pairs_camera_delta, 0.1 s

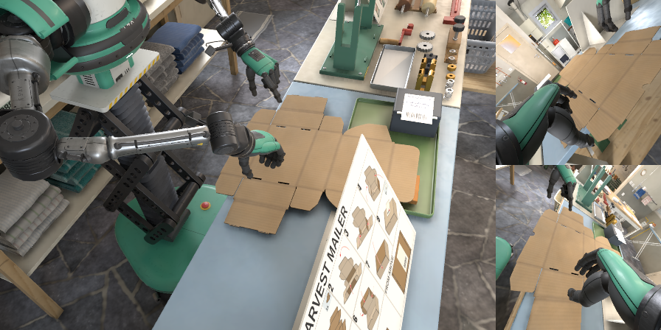R 21 4 925, 8 68 73, 62 -61 50, 38, tips 15 20 124, 21 74 125, 4 73 125, -13 73 122, -27 75 109. L 54 -207 1164, 24 78 58, -67 -30 68, 61, tips 15 4 124, 15 -101 125, 6 -44 74, -10 -40 66, -21 -39 60. Base. Camera 784, -9 -68 -73

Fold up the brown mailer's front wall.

R: position x=+36 y=-6 z=+41 rotation rx=-0.7 ry=-3.1 rz=-3.9 grip=-5 thumb thumb_x=+0 thumb_y=+5 thumb_z=-1 index index_x=+0 index_y=-2 index_z=+0 middle middle_x=+0 middle_y=-2 middle_z=+0 ring ring_x=+0 ring_y=-1 ring_z=+0 little little_x=+0 little_y=-2 little_z=+0 | L: position x=-30 y=+39 z=-8 rotation rx=-2.3 ry=-0.7 rz=-3.9 grip=-17 thumb thumb_x=+0 thumb_y=-12 thumb_z=-6 index index_x=+0 index_y=+14 index_z=-5 middle middle_x=+0 middle_y=+0 middle_z=+0 ring ring_x=+0 ring_y=+0 ring_z=+0 little little_x=+0 little_y=+0 little_z=+0 | base forward=+0 left=+0 turn_left=+0.0
